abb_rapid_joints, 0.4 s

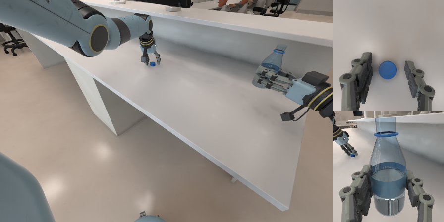R joints 40 -11 42 87 -57 -101, 659 82 130, 42 91 -1, 91 -42 0, 48. L joints 46 30 38 18 -58 8, 635 602 18, 40 23 -88, 50 -86 0, 52. Torso joints 447. Camera 135 55 343, 54 48 -69, 66 -75 0
T_ROB_R: MoveAbsJ [40.0,-11.0,41.7,86.6,-57.5,-101.3], vmax, fine, tool0;
T_ROB_R: g_MoveTo 48.2;
T_ROB_L: MoveAbsJ [46.1,30.0,37.6,17.6,-58.4,8.0], vmax, fine, tool0;
T_ROB_L: g_MoveTo 52.1;
Set_torso [447.0];

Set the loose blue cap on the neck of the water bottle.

T_ROB_R: g_MoveTo 35.4;
T_ROB_L: MoveAbsJ [46.4,30.0,37.2,17.6,-58.3,7.9], vmax, fine, tool0;
T_ROB_L: g_MoveTo 15.0;
